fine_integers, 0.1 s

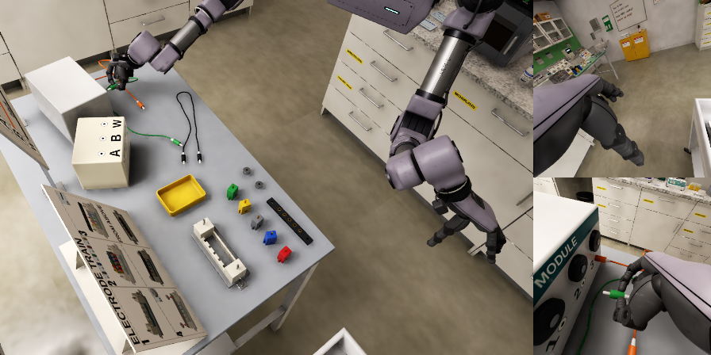R 351 -676 55, 42 -4 -91, -40 -91 -14, 3, tips 16 32 108, 22 54 110, 5 45 63, -12 43 56, -28 40 51. L 513 423 324, 21 20 -96, 22 -96 -16, 96, tips 15 12 123, 26 -105 124, 5 -106 125, -16 -106 122, -40 -102 103. Base. Camera 1057 148 1012, -56 -18 -81, -47 87 13
35059,-67554,5535,-29446,6671,-6619,254,1565,3198,10824,2151,5437,10993,500,4468,6304,-1178,4300,5605,-2782,4050,5083,51255,42320,32367,-29248,-2983,-3440,9600,1501,1199,12308,2592,-10543,12444,500,-10619,12530,-1612,-10638,12167,-3973,-10203,10318,0,0,0

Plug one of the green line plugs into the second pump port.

36750,-69082,4635,-29399,7721,-6460,0,1788,4165,10385,2058,4491,10436,500,4468,6363,-1162,4255,5644,-2761,4060,5084,51271,42358,32388,-29257,-2985,-3437,9600,1500,1195,12310,2592,-10540,12445,500,-10616,12531,-1612,-10637,12167,-3972,-10201,10319,5,0,2
